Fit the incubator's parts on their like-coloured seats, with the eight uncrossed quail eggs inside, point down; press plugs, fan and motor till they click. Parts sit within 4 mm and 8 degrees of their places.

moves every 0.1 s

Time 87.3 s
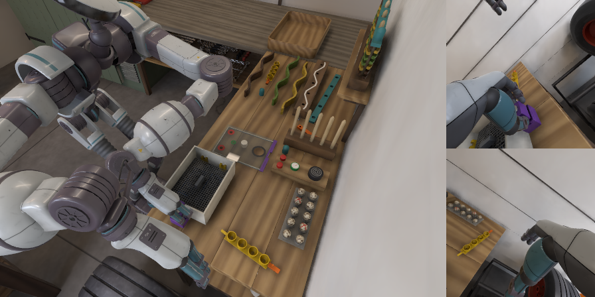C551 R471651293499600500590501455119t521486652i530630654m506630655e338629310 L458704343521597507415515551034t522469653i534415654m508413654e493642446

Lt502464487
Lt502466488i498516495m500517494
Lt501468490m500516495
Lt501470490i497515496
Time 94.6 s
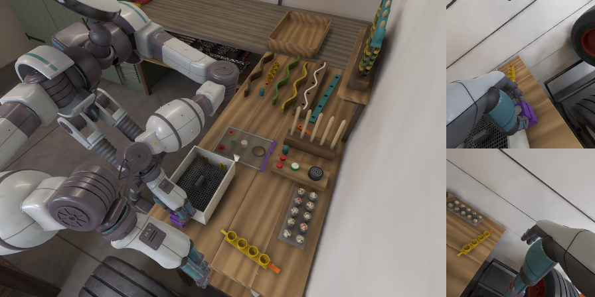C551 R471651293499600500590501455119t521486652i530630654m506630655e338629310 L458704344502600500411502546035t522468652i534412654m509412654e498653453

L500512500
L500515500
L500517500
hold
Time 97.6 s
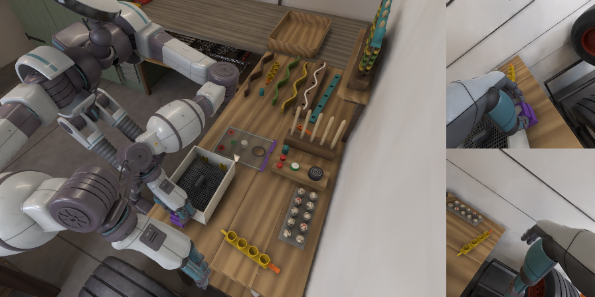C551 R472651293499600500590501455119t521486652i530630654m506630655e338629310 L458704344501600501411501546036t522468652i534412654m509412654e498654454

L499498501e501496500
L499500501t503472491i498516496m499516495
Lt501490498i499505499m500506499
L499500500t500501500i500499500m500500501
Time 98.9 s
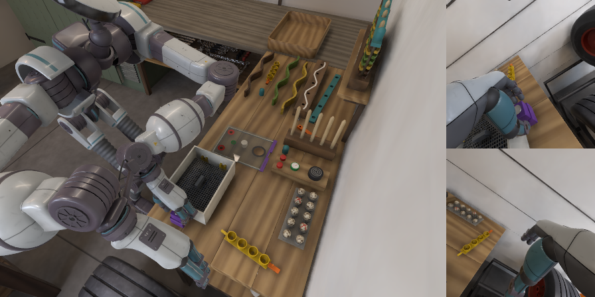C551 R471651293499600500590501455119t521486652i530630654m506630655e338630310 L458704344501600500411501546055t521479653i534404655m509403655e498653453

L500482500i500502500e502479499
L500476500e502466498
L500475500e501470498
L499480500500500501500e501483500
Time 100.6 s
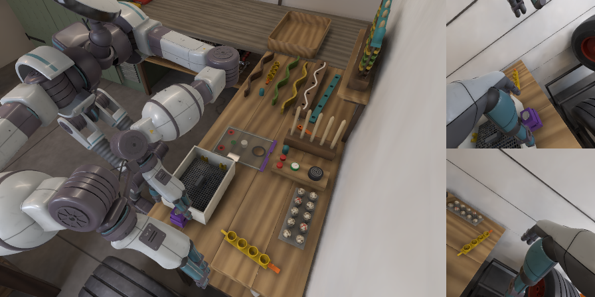C551 R471651293499600500590501455119t521486652i530630654m506630655e338630310 L457691344501600500411501546076t521507654i525377655m507444609e499638453

Lm501502488
Lm501501493
Lm500501494
Lt500501500m500500496
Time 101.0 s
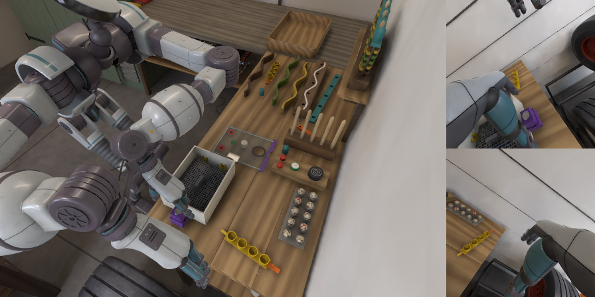C551 R471651293499600500590501455119t521486652i530630654m506630655e338630310 L457691344501600500411501546082t521513652i522376655m508446595e499638453

L505499497t500491501i499503500
L514497490500501500500t500490502
L527495484501503500500t500479504i500514503m500500497
L540495479500504500500t500498500i500496498m500499500e504496506
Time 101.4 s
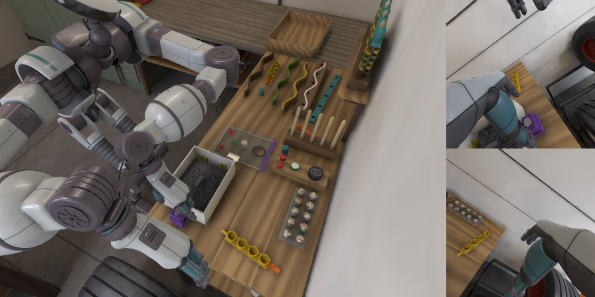C551 R471651293499600500590501455119t521486652i530630654m506630655e338630310 L463690341501600501412500548066t521502654i521385657m508446592e499637453

L550497477500504500500t500496500i500497499m501500500e504496506
L555499478500503500500t501484500i501511501m500500498e504498506
L555500478499503500500t500504499i500493498m500500501e503501504
L556500479499504500500t500501500i500492499m500500501e502502502
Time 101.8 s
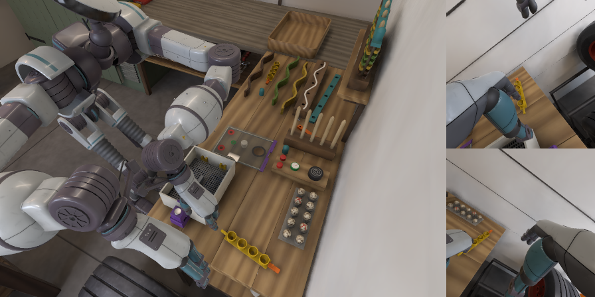C551 R471651293499600500590501455119t521486652i530630654m506630655e338630310 L481690333500600502414499551051t522492655i522395658m509446591e500636455

L556502479499504499500t499513498i499484496m500500502e500503500
L555507479499504499500t500506499e498506498
L551515480499504499500e496510495
L545522482499504499500e495514494
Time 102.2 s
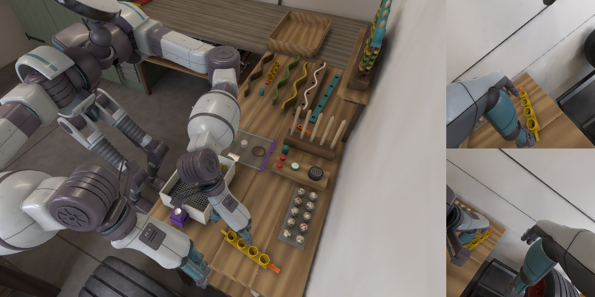C551 R471651293499600500590501455119t521486652i530630654m506630655e338630310 L506692323500600502418499557070t521503653i521381655m509446593e499639453

L534526487499504499500e496516496
L520523492498503499500e498515497
L509518497e500511499
L503511499499501499500
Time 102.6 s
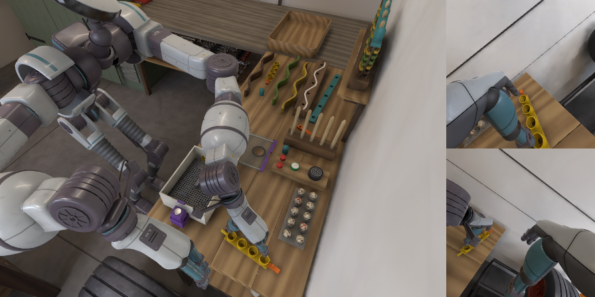C551 R472651293499600500590501455119t521486652i530630654m506630655e338629310 L516701319500600501420499560070t522504653i521380654m509446593e497644452

L501505500
L500502500
hold
hold
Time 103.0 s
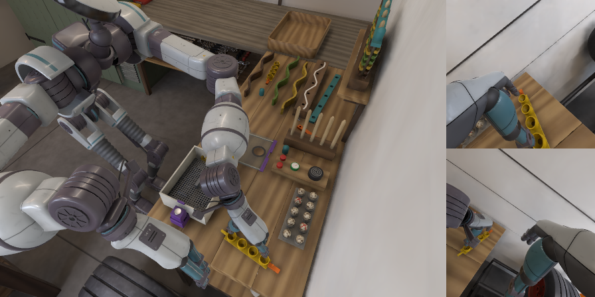C551 R471651293499600500590501455119t521486652i530630654m506630655e338630310 L516703319501600501420500560070t522504653i521380654m509446593e498645452

hold
hold
L500508499
L500517499
L500523499
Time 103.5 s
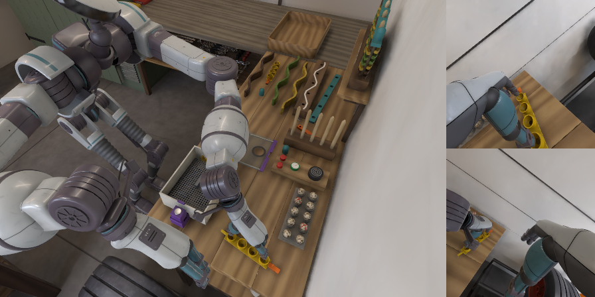C551 R471651293499600500590501455119t521486652i530630654m506630655e338630310 L516707319501600501420500560070t522504653i521380654m509446593e497647451

L501522500
L501518500
L500513501e500504500
L500506500
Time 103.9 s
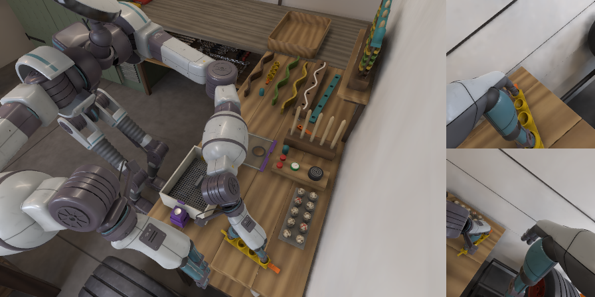C551 R471651293499600500590501455119t521486652i530630654m506630655e338630310 L516714319501600501420500560070t522504653i521380654m509446593e497651451

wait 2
Lt500498500i500502500
Lt500494500i500506500
hold
Lt500499500i500501500
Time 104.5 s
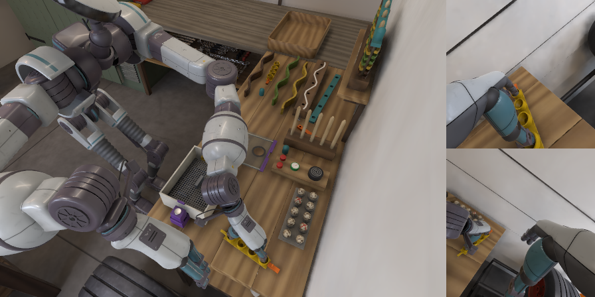C551 R471651293499600500590501455119t521486652i530630654m506630655e338630310 L516714319501600501420500560066t522501653i521383654m509446593e497651451

Lt500494501i500506501m500500499
Lt500489502i501512502m500501496
L500498500t500484502i501516502
L500491500t500485501m500500496
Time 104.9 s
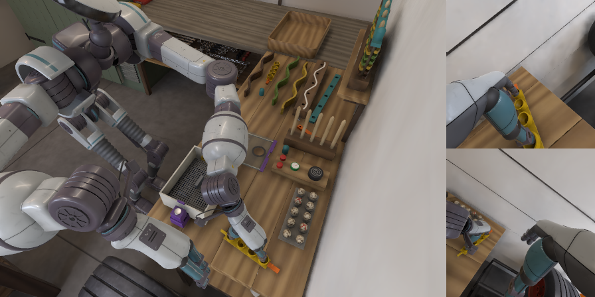C551 R471651293499600500590501455119t521486652i530630654m506630655e338630310 L516714319501600501420500560064t522500654i522385655m509446589e497651451

L500484500t500485501m500500496
L500482500m500500496
L499486500m500500496
L500491500m500500496
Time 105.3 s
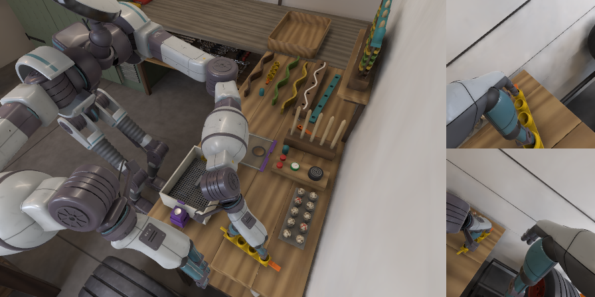C551 R471651293499600500590501455119t521486652i530630654m506630655e338630310 L516707319501600501420500560064t521499654i522385655m509446584e497648452

L500495499
Lm500500496
hold
hold
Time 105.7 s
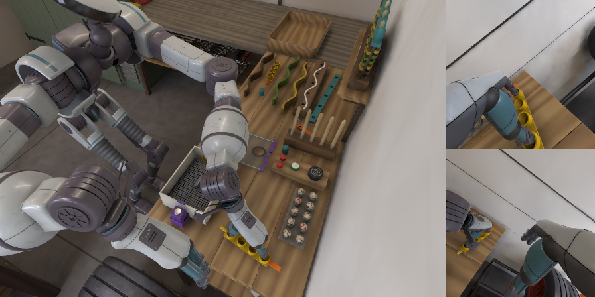C551 R471651293499600500590501455119t521486652i530630654m506630655e338630310 L516707319501600501420500560064t521499654i522385655m509446580e497647451

Lm500498498
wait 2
L500489503500504500500
L499478506500509500500e510487514
L497467513500514501500e516483523
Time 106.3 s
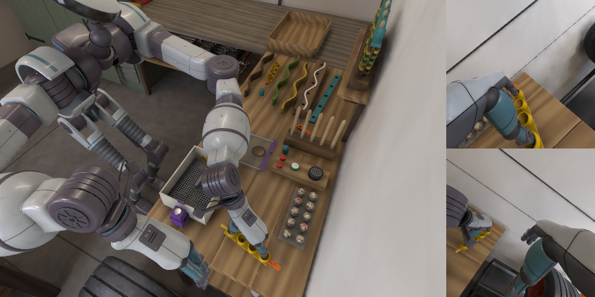C551 R471651293499600500590501455119t521486652i530630654m506630655e338630310 L516703320501600501424500565065t521499654i522385655m509444578e499645454

L492465519500518501500e519484529
L487466524499520501500e521487533
L481470528500520501500
L477475532500520501500
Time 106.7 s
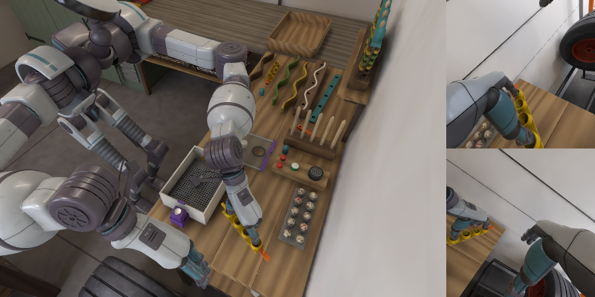C551 R471651293499600500590501455119t521486652i530630654m506630655e338630310 L511689329501600500443500582065t521499654i522385655m509444578e507639467

L474477534500521501500
L472482538500521502500e517496540
L469485540501520502500
L466487542501520501500
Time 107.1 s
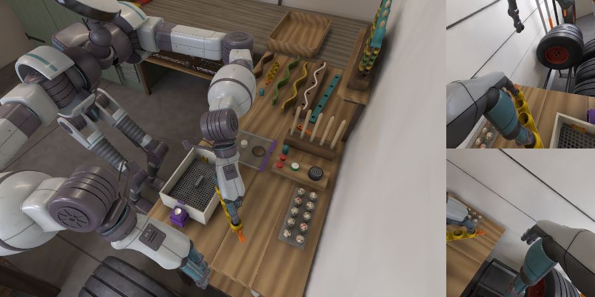C551 R471651293499600500590501455119t521486652i530630654m506630655e338630310 L500681344501600500469501595065t521499654i522385655m509444578e514638482

L463490543501521501500
L464493544501521502500e510503536
L464496544501521502500e508503533
L465498542501520502500e506505529
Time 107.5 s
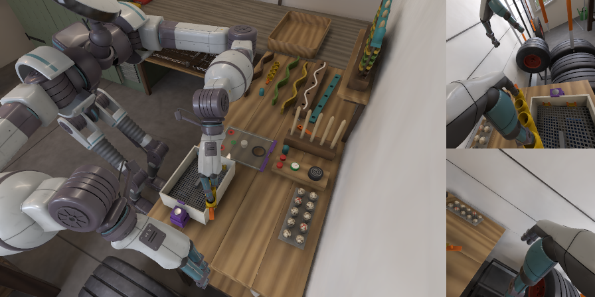C551 R471651293499600500590501455119t521486652i530630654m506630655e338630310 L486678361501600500498500600065t521499654i522385655m509444578e518639497

L466501540501520501500e505509528
L468506537501521501500e504511525
L471511533501521502500
L476517527501519502500
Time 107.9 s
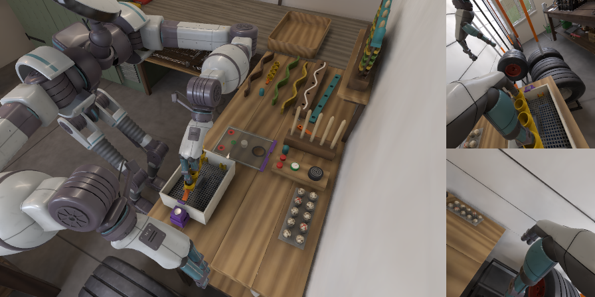C551 R471651293499600500590501455119t521486652i530630654m506630655e338630310 L473680377501600499526500596065t521499654i522385655m509444578e520643508

L482521520501517501500
L488522512501513501500
L493518506501509501500
L497512502501505501500t501486501
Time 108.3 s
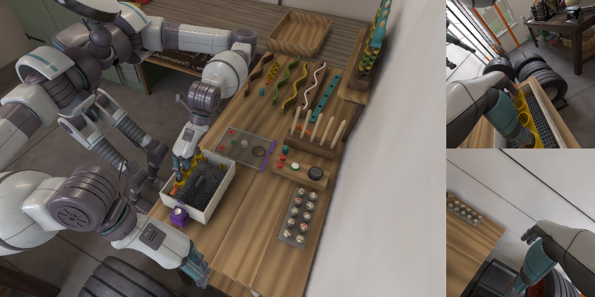C551 R471651293499600500590501455119t521486652i530630654m506630655e338630310 L467688382500600500544500590065t521499654i522385655m509444578e520650510

L499507501
L500503500
hold
hold
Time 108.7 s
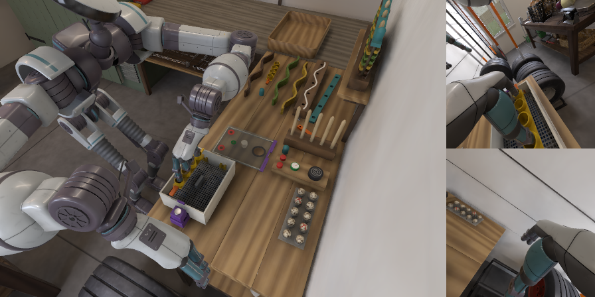C551 R471651293499600500590501455119t521486652i530630654m506630655e338630310 L467690383500600500546500589065t522499654i522385655m509444578e520652510

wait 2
L500501501
L500503501
L500506501
L501506501500501499500
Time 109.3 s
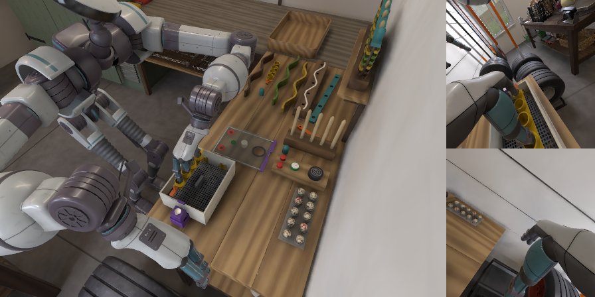C551 R471651293499600500590501455119t521486652i530630654m506630655e338630310 L467692383500600500546500589065t522499654i522385655m509444578e520652511

L501506501e500499502
L500505500
L499506500
L499507500
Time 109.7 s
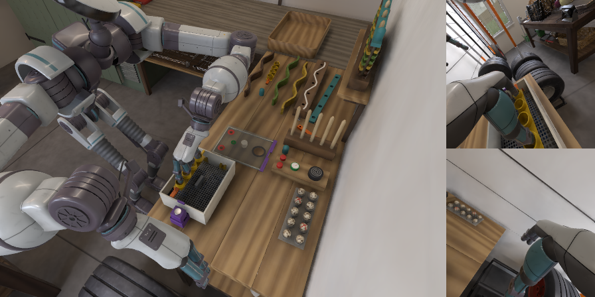C551 R471651293499600500590501455119t521486652i530630654m506630655e338629310 L467694383501600501547499588065t522499654i522385655m509444578e520653511

L500506500
L500506500
L500506500
L500506500
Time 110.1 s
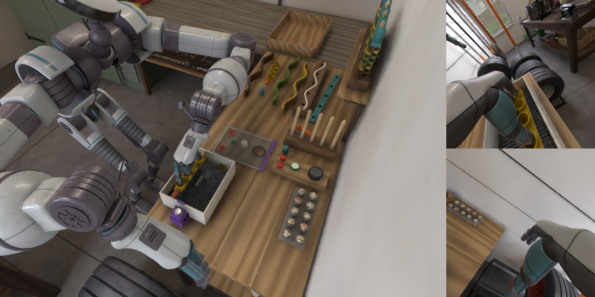C551 R471651293499600500590501455119t521486652i530630654m506630655e338630310 L467697383501600500547499588065t522499654i522385655m509444578e519654511

L500506500
L500506500
L500506500
L500505500
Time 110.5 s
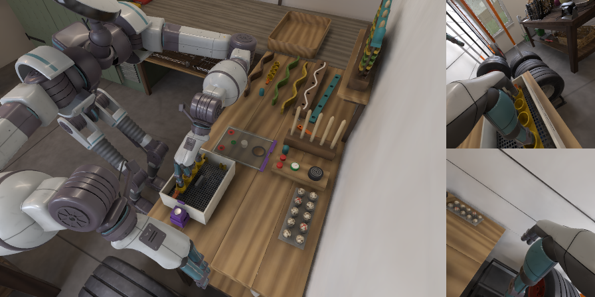C551 R471651293499600500590501455119t521486652i530630654m506630655e338630310 L467699383501600500547499588065t522499654i522385655m509444578e519656511

L500505500
L500505500
L500506500
L500506500
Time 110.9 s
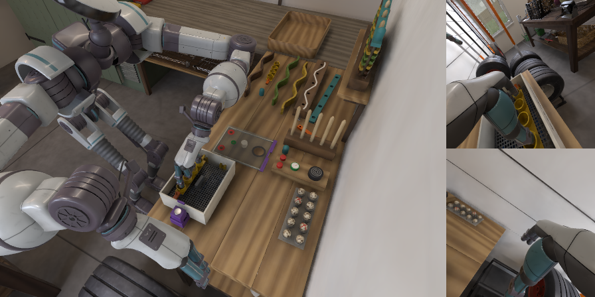C551 R471651293499600500590501455119t521486652i530630654m506630655e338629310 L467702383501600501547499588065t522499654i522385655m509444578e519657511

L500505500
L500504500
L500505500
L500505500
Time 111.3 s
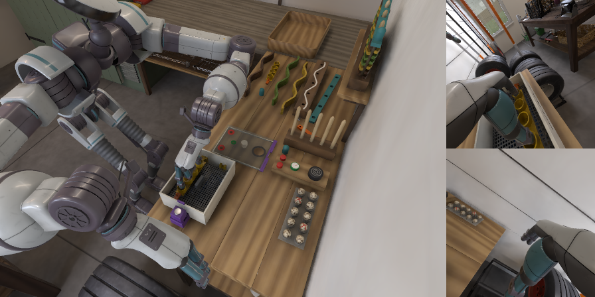C551 R471651293499600500590501455119t521486652i530630654m506630655e338629310 L467703383501600500547499588065t522499654i522385655m509444578e519658512

L500505500
L500504500
hold
hold
hold
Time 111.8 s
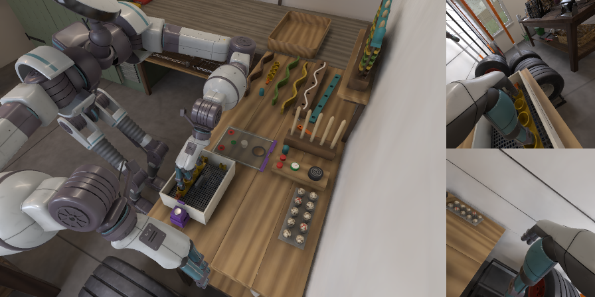C551 R471651293499600500590501455119t521486652i530630654m506630655e338629310 L467705383501600500547499588065t522499654i522385655m509444578e519659512

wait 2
L500499500t501491501i500510501
L500498500t500498500i500502500
L500497500t500501500i500499500
Le501496501
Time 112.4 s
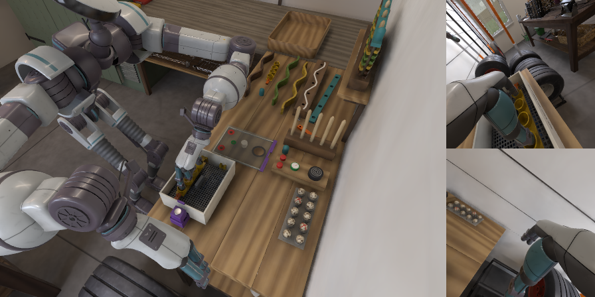C551 R471651293499600500590501455119t521486652i530630654m506630655e338630310 L467704383501600500547499588067t522501654i521383655m509444578e519659512

Lt500501500i500499500
hold
hold
Lm500500501
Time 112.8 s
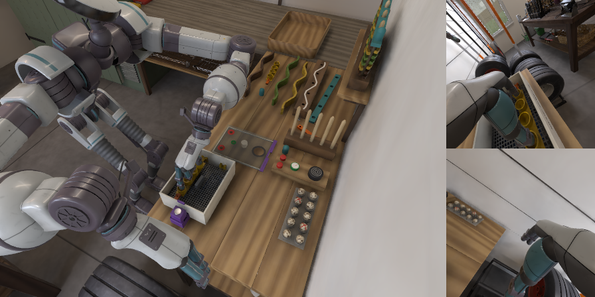C551 R471651293499600500590501455119t521486652i530630654m506630655e338629310 L467704383501600500547499588068t522502654i521382655m509444578e519658512

hold
L500501500t500502500i500498500
L500502500
L500502500t500502500i500498500m500501503
Lt500502500i500498500m500502508
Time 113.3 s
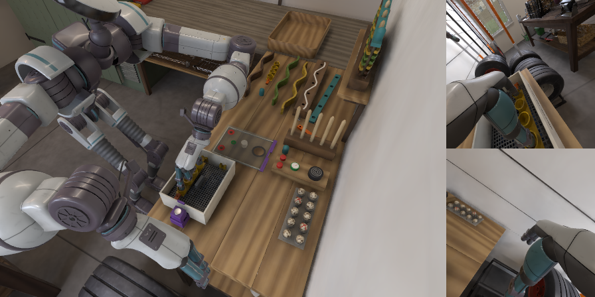C551 R471651293499600500590501455119t521486652i530630654m506630655e338629310 L467705383501600500547499588071t522504654i521380655m509445581e519659512

Lm500501509
hold
hold
L500489501m500500501
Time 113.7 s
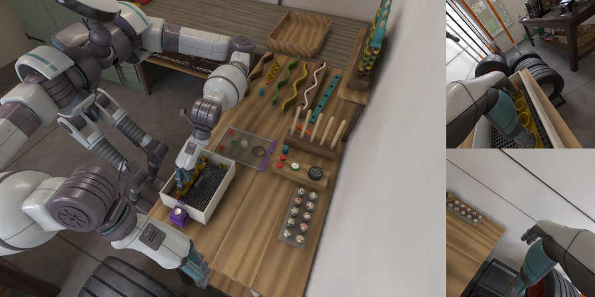C551 R471651293499600500590501455119t521486652i530630654m506630655e338629310 L467705383501600501547499588073t522505653i521378655m509445589e519659512

L501477503t500499500i500502500m500500504
L504469514499499499500t500498501i500503501
L508471528t500492501i501509501m500501500e504482529
L515475541499499499500t500501500i500501500m500500501e503484544
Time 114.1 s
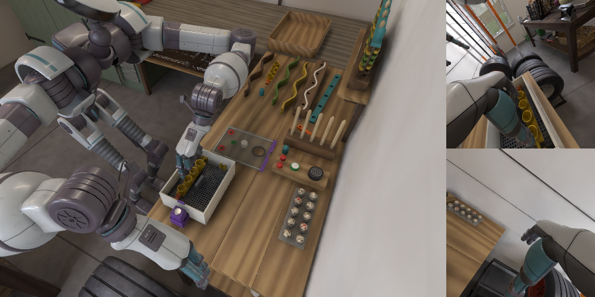C551 R471651293499600500590501455119t521486652i530630654m506630655e338629310 L470693391502600499546500589065t522501654i522385656m509446591e520653517

L521482548499500499500t500497500i500504500m500500499e500490551
L524488551500500499500t500504499i500495499m500500502e498494558
L526492551500500499500t500502499m500500501e494495558
L527494551e491496559
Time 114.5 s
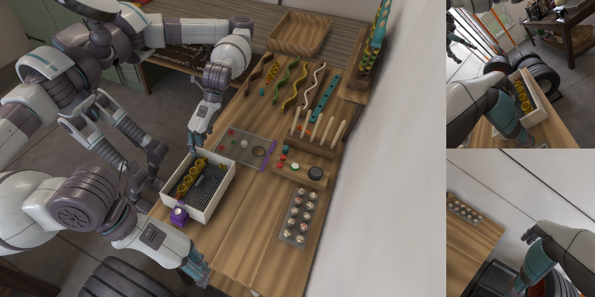C551 R472651293499600500590501455119t521486652i530630654m506630655e338630310 L480688411504600498545500589070t522503654i522381655m509446593e519650540

L527496551500500499500
L527498551
L528498551501499499500
L529499550501499499500e480496553
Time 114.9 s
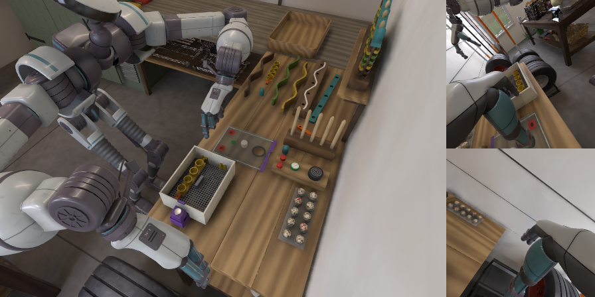C551 R471651293499600500590501455119t521486652i530630654m506630655e338630310 L490687429505600497545500589071t522504653i522381655m509446593e513650564

L528501550500500499500e477496553
L528501550500500499500e475496551
L528502550e474497548
L529502550501499499500e474495542
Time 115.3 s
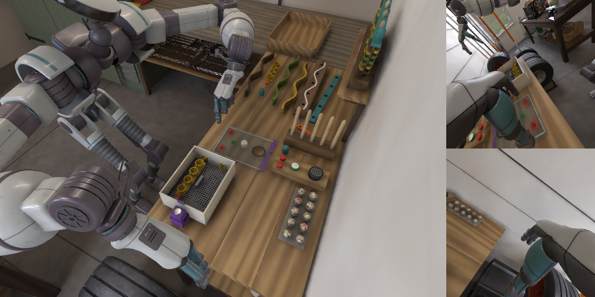C551 R471651293499600500590501455119t521486652i530630654m506630655e338629310 L503687453507600496545500590071t522504653i522381655m509446593e503648585

L529502550e473495540
L529502550500500499500e472495537
L529502549500500499500e472494535
L528504549500500499500e473493531
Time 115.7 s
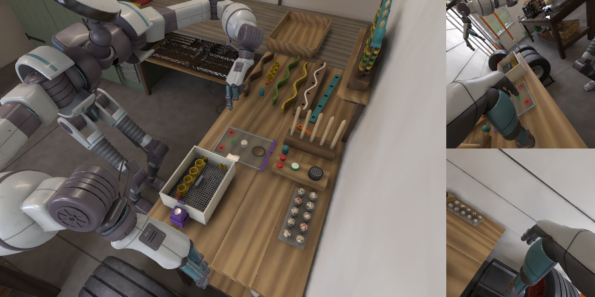C551 R471651293499600500590501455119t521486652i530630654m506630655e338630310 L515688473508600496544500590071t522504653i522381655m509446593e492646601

L529503549500499499500
L529503549500499499500
L529503550
L529504550501500499500
